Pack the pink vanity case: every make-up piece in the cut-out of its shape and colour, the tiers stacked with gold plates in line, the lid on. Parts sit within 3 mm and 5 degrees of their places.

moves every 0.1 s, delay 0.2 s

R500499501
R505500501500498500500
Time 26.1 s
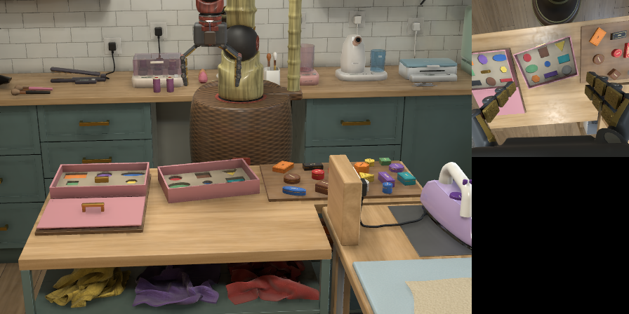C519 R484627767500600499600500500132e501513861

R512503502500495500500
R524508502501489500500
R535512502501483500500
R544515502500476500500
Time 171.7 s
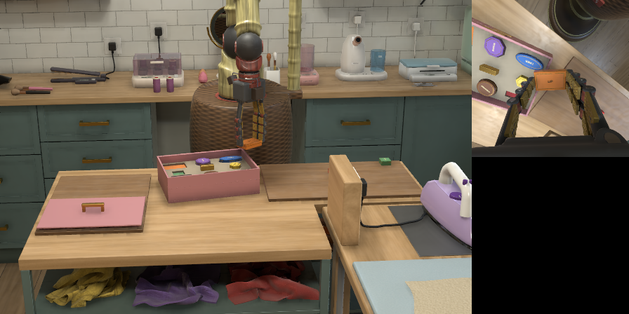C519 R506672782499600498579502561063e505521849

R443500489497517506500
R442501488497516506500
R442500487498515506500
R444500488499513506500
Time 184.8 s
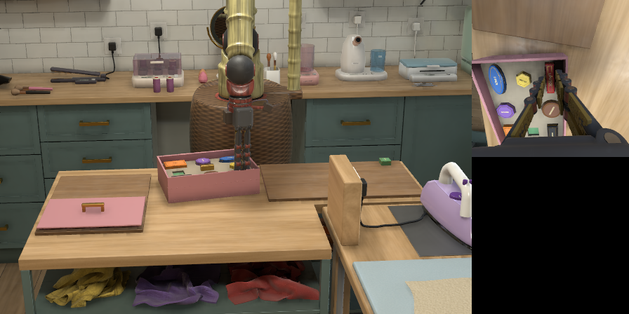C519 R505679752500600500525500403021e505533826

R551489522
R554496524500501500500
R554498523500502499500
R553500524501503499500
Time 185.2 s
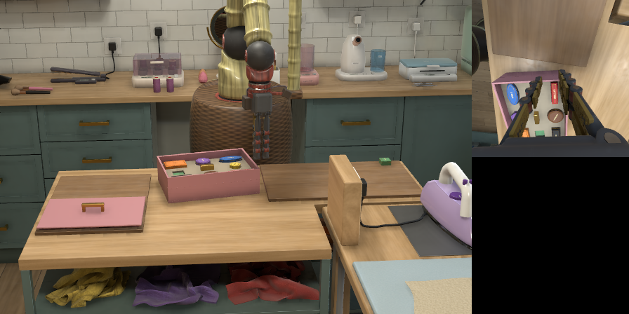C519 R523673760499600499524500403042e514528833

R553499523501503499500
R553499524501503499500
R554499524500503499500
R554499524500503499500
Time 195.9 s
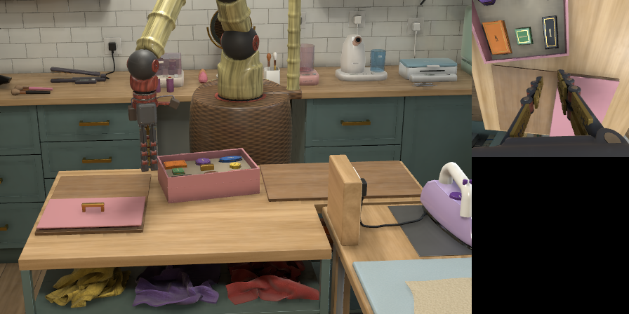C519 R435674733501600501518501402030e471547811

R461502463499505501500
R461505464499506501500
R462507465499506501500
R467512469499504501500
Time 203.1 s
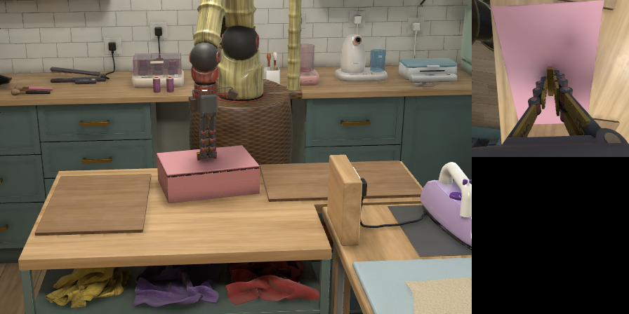C519 R480675761500600500525500403011e494530832

hold
hold
hold
R500499501500500500515
R500498501
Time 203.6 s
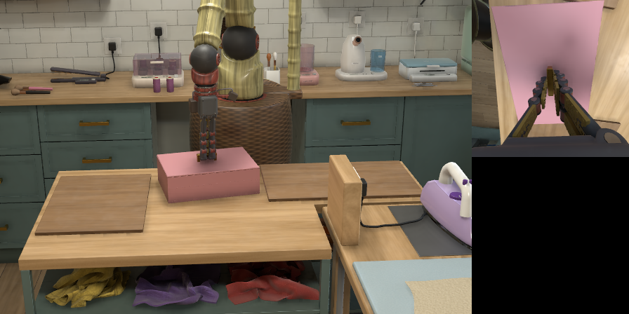C519 R480676761500600500525500403011e494530831

hold
R500496501
R500489501
R500479501500500500540
R500464503500500500540
R501453507500500500540
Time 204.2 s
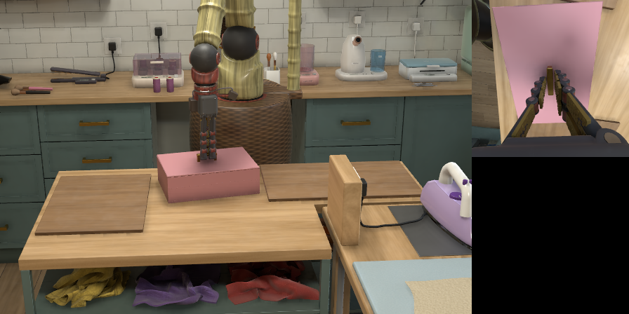C519 R480673761500600500525500403025e494528833

R503449518501500500540
R505453530501500500540
R508463542501500500540
R509472550500500500540
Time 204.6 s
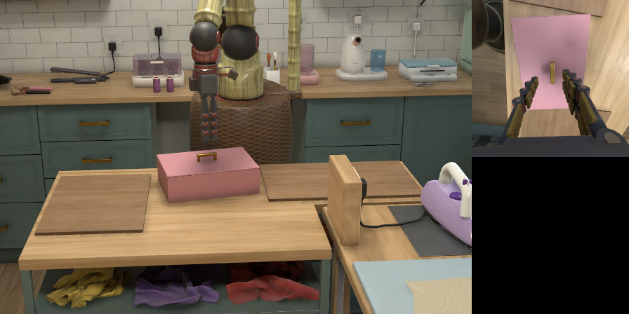C519 R480656765500600500525500403060e497520848

R509481551501500500540
R508485546501500500540
R506490535502500500540
R504493524501500500532
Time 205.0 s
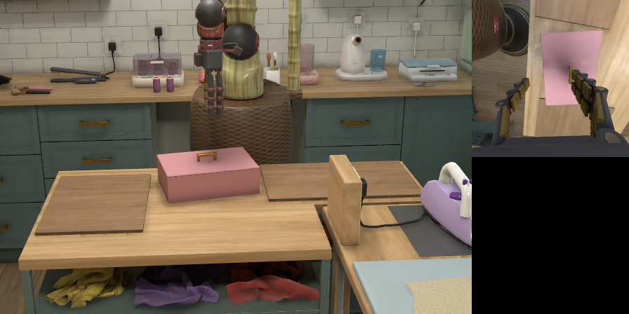C519 R484645784500600499525499403095e502514870

R502496513
hold
hold
hold
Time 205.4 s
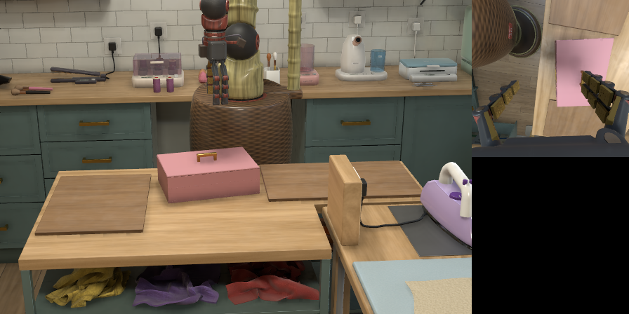C519 R486643793499600499525499403130e503513876

hold
hold
hold
hold
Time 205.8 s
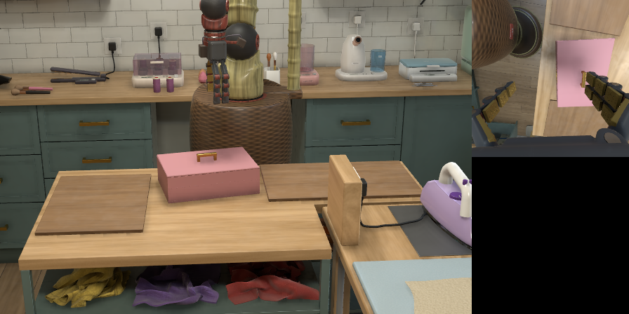C519 R486643793500600500525500403132e503513876

hold
hold
hold
hold
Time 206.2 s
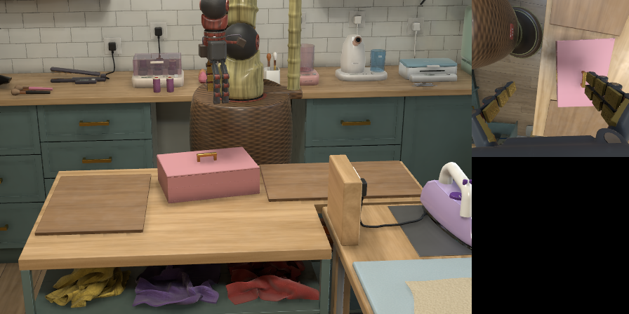C519 R486643793500600500525500403132e503513876

hold
hold
hold
hold
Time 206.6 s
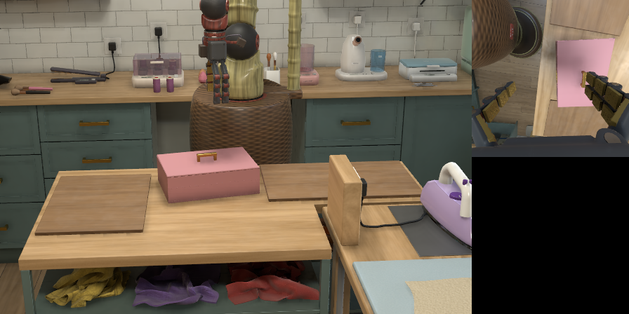C519 R486643793500600500525500403132e503513876

done
